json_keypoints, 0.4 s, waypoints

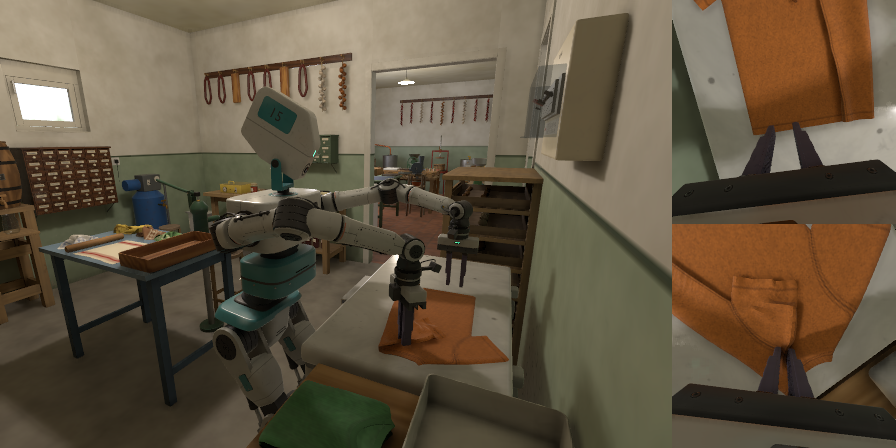R 550 -122 869, -1 0 -100, 65 -76 0, 13. L 619 241 904, 0 0 -100, -100 -4 0, 33. Base. Camera 769 -909 1388, -46 85 -24, 88 48 -1
{"right": {"points": [550.8, -121.8, 988.8, 539.5, -109.5, 868.9, 560.7, -134.1, 868.8]}, "left": {"points": [619.2, 241.4, 1024.1, 593.2, 239.7, 904.1, 645.8, 242.1, 904.2]}, "base": [0.0, 0.0, 0.000]}

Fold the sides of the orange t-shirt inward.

{"right": {"points": [550.0, -122.4, 991.0, 540.6, -112.4, 871.0, 558.0, -132.5, 870.9]}, "base": [-0.2, 0.0, 0.000]}
